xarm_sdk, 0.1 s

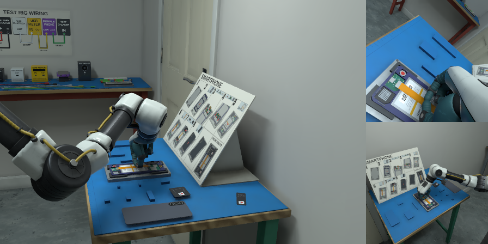R 490 -376 16, 0 0 -100, 73 68 0, 0, tips 18 40 107, 19 52 109, 6 43 74, -10 40 66, -21 39 60. Base. Camera -439 -890 480, 89 35 -28, 38 -92 4
arm.set_servo_cartesian([489.8, -376.0, 16.1, -180.0, 0.0, 132.8])
arm.set_gripper_position(0)
arm.move_thumb(17.7, 39.6, 107.0)
arm.move_index(19.0, 51.9, 108.5)
arm.move_middle(6.3, 43.4, 74.1)
arm.move_ring(-9.7, 40.1, 66.2)
arm.move_little(-21.1, 39.1, 59.7)
base.move(0.0, 0.0, 0.0)

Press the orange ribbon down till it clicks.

arm.set_servo_cartesian([488.9, -376.1, 8.1, -180.0, -0.1, 132.8])
arm.move_thumb(17.7, 41.1, 105.5)
arm.move_index(20.0, 48.9, 106.9)
arm.move_middle(6.2, 43.1, 74.0)
arm.move_ring(-9.7, 40.1, 65.2)
arm.move_little(-20.8, 39.2, 59.5)
base.move(0.1, -0.1, 0.0)
